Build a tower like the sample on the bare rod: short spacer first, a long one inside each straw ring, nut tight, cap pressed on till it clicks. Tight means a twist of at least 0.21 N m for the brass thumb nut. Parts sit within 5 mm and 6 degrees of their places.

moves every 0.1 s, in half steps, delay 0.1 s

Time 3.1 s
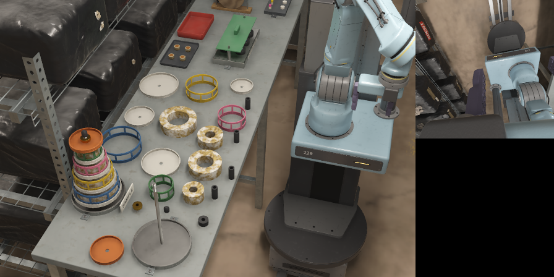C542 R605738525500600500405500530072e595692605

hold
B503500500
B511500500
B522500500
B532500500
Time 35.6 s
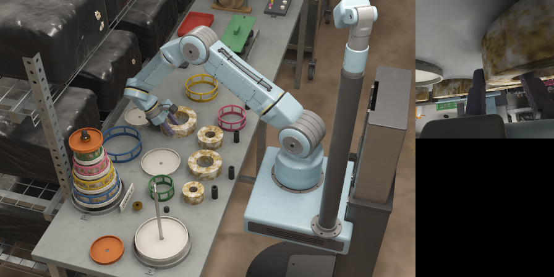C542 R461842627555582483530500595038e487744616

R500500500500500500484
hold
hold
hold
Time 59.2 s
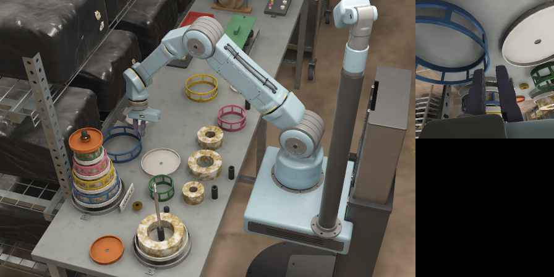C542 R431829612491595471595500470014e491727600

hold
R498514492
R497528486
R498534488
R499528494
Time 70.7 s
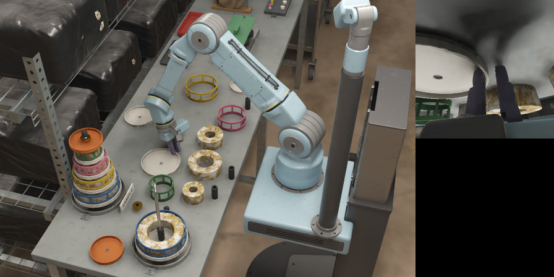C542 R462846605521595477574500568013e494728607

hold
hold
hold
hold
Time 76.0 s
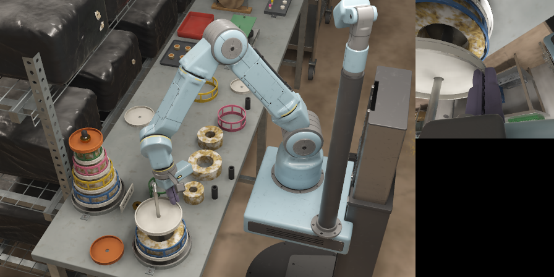C542 R468816522520595477573500568001e506707563

R501548502
R500532500
R500520500
R500510500
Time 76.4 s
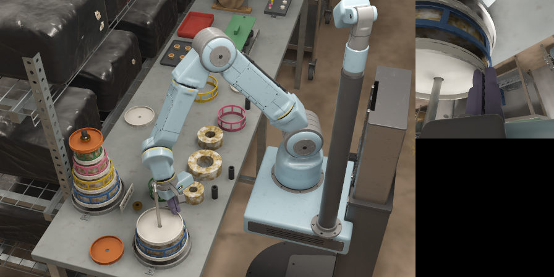C542 R468826522520595477573501568001e498712562

hold
hold
R499500498500500500510
R496500497500500500507
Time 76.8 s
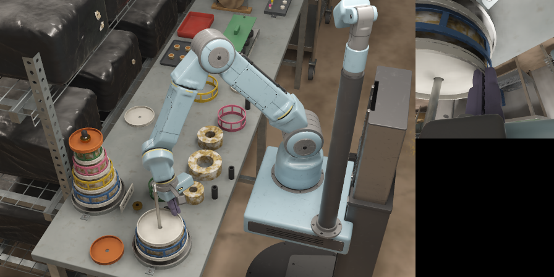C542 R468826522520595477573501568001e497713562

hold
R499500498
hold
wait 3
R500482500
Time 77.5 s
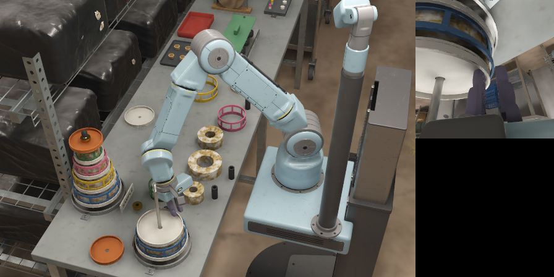C542 R467826521520595477573501568013e497713562

R499468503
R501470515
R503482532
R508494554496500497500
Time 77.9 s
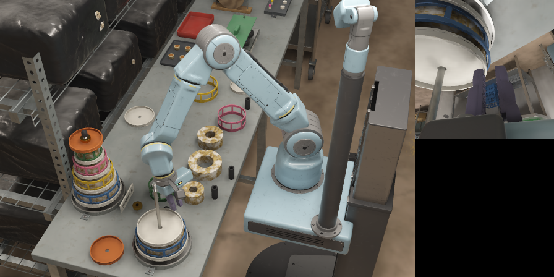C542 R468821524520595477573501568013e501711563

R510504574492500493525
R511512589490500490500
R512514595489500488500
R513516597489500488500
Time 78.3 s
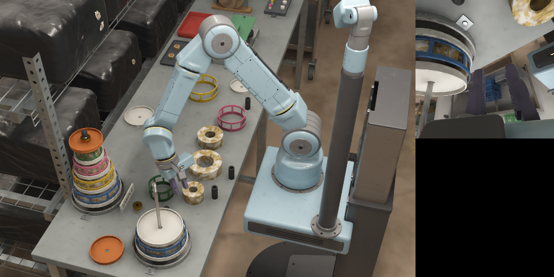C542 R470823543526592471573501568037e501711578

R512518595490500490500
R512518595490500490500
R512518595489500488500
R511520594489500488500e496530574
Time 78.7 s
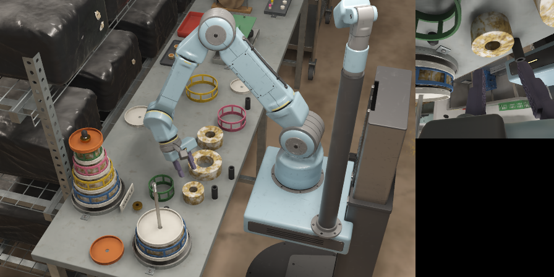C542 R473826562533587464573500568038e501714589

R512520586490500490500
R509516568492500493500
R507514548
R502508526
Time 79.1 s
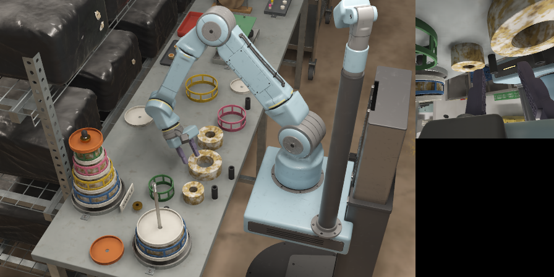C542 R475830579538582458574500568038e500720603

hold
hold
hold
R511512487
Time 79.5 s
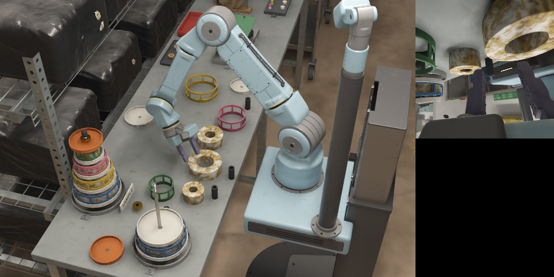C542 R475830581539582458574500568038e500721605

R521524475
R518530479
R510530488
R504528495
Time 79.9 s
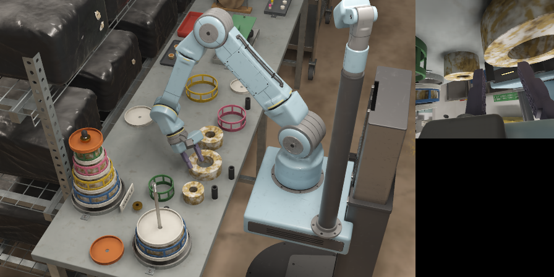C542 R478836577539582458573500568038e498722605

R502524499
R501522502
R502520504
R501512502
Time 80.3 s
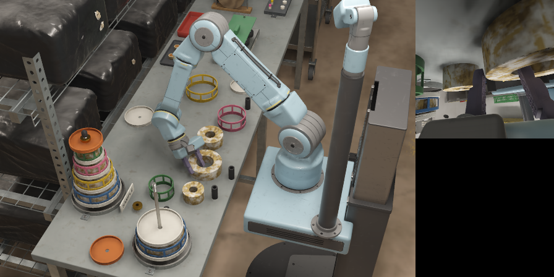C542 R479841577539582458574500568038e495726606

hold
hold
hold
R500500500499500498485
hold
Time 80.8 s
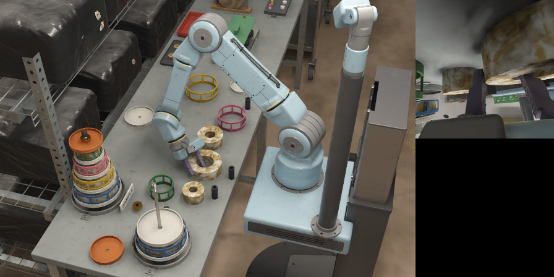C542 R479842577539582458574500568038e494727606

hold
hold
hold
hold
R500486500500500500490
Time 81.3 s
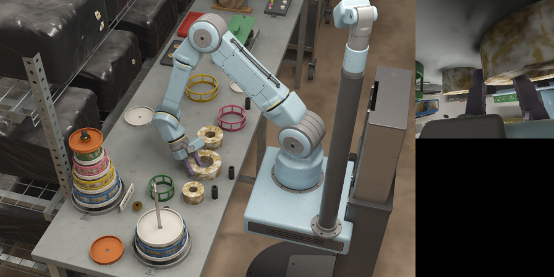C542 R479842577539582458574500568030e494728607

R499464498
R498438492500504500500
R492414481500508500500
R485404472502512499500
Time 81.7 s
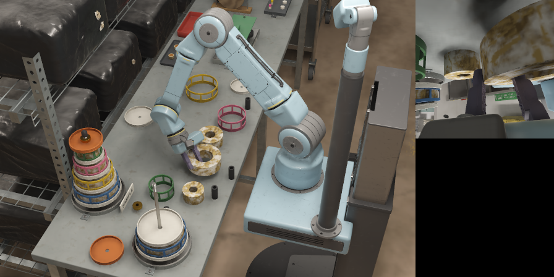C542 R478832576538582457575500566029e498722604

R479404461500514500500
R476408454500514500500
R475408448500516500500
R472410443500516500500
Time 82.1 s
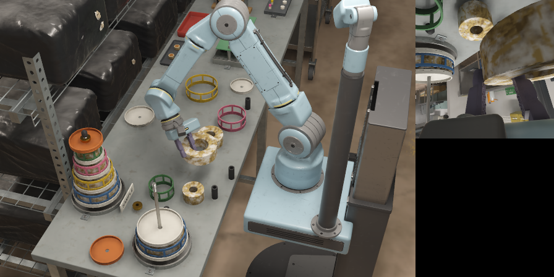C542 R474811567533582454582500558029e509709595

R471416441499514498500e531472468
R468420435497514499500
R465424435498516501500
R465428430500514500500
